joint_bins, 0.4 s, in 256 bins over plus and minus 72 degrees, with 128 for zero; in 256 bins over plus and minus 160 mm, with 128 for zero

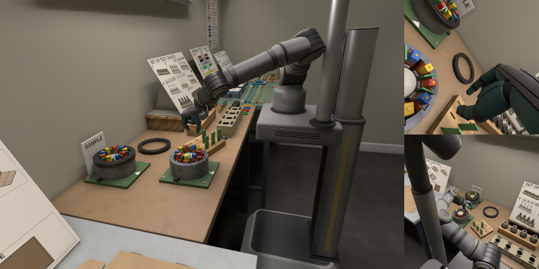R joints -106 60 -66 88 10 56 59, 379 342 953, 2 -30 -95, 98 -21 8, 13, tips 13 21 104, 13 57 106, 5 36 62. Torso joints 576. Base. Camera 76 1114 1274, 30 -87 -38, -95 -31 -5

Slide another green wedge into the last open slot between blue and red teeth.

125 125 122 154 130 117 130 41 128 128 128 128 128 128 128 128 128 127 128 128 128
